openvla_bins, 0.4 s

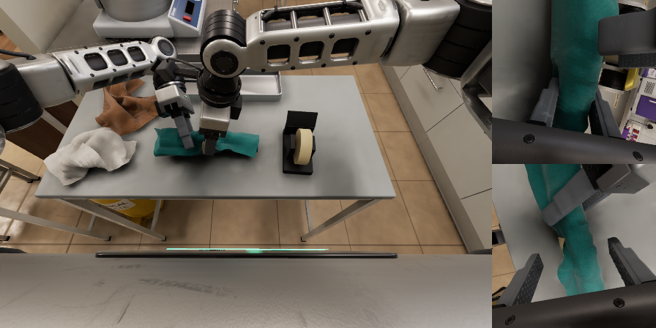R -78 -69 451, -25 41 88, 0 -91 42, 80. L -131 -49 487, 30 95 11, 2 11 -99, 33. Base. Head 0 62. Camera 1251, 0 -47 -88

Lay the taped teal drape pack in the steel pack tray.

125 135 141 120 128 128 185 128 128 128 128 128 128 72 128 128 128 128 128
